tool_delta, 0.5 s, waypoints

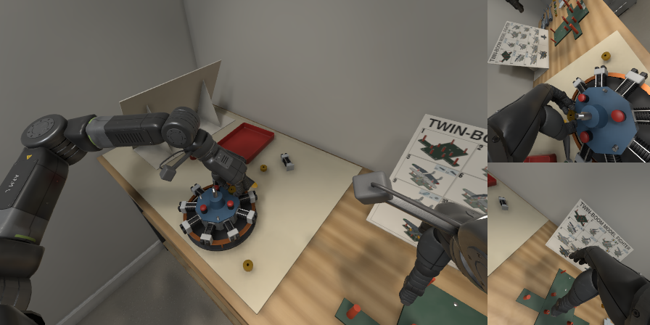R 221 323 131, 0 100 0, 67 0 74, 96, tips 15 -12 123, 21 106 124, 4 106 125, -13 107 122, -28 104 102. L -68 460 392, -1 97 23, -91 -10 39, 17, tips 14 -29 124, 24 -61 125, 6 -61 125, -10 -40 61, -21 -39 55. Base. Camera 1398, -5 68 73, 100 8 0

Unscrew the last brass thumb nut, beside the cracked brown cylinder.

R500500500 L499498500475512387486t503483495i498508497m500509497r500499497l500499497 B500500500
